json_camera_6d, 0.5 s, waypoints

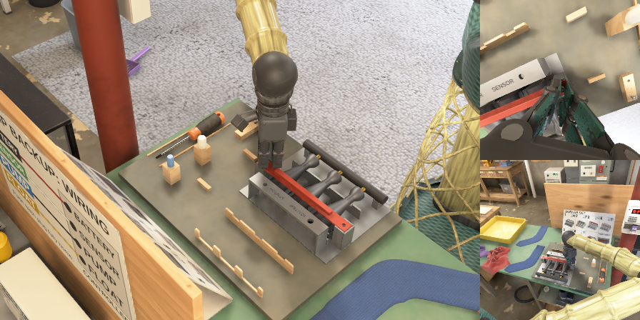R 65 -5 1413, -1 69 73, -3 -73 68, 9. Camera 1108, 1 -70 -72
{"arm": {"position": [0.065, -0.005, 1.413], "rotation": [-1.000, 0.016, -0.024, -0.028, -0.728, 0.685], "gripper": 0.009}}

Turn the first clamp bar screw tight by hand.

{"arm": {"position": [0.063, -0.008, 1.417], "rotation": [-0.866, 0.361, -0.345, -0.500, -0.634, 0.591], "gripper": 0.024}}
